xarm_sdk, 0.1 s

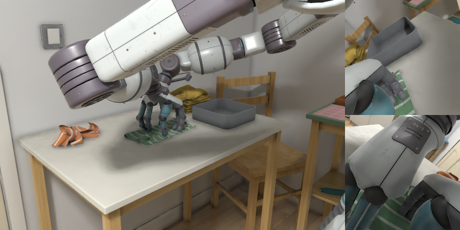R 696 -117 21, 0 0 -100, 4 100 0, 51, tips 21 22 153, 30 94 154, 6 94 154. L 607 -116 21, 1 0 -100, 4 100 0, 52, tips 21 -22 153, 30 -94 155, 5 -94 155. Camera -117 753 439, 61 -73 -30, -77 -64 0
right.set_servo_cartesian([695.7, -116.5, 20.8, 179.8, -0.1, 177.4])
right.set_gripper_position(367)
right.move_thumb(20.8, 21.8, 152.8)
right.move_index(29.7, 93.7, 154.5)
right.move_middle(5.6, 93.5, 154.3)
left.set_servo_cartesian([606.9, -115.7, 21.3, -179.8, 0.4, 177.6])
left.set_gripper_position(369)
left.move_thumb(21.2, -22.2, 153.1)
left.move_index(30.3, -94.1, 154.7)
left.move_middle(5.4, -94.4, 154.7)

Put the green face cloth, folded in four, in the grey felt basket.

right.set_servo_cartesian([695.2, -116.2, 15.9, 180.0, -0.2, 177.4])
right.set_gripper_position(373)
right.move_thumb(20.9, 21.7, 152.8)
right.move_index(29.7, 94.1, 154.6)
right.move_middle(5.6, 94.1, 154.6)
left.set_servo_cartesian([606.5, -115.2, 16.4, -179.9, 0.4, 177.6])
left.set_gripper_position(377)
left.move_thumb(21.2, -21.2, 153.1)
left.move_index(29.2, -93.9, 154.7)
left.move_middle(6.4, -94.3, 154.7)
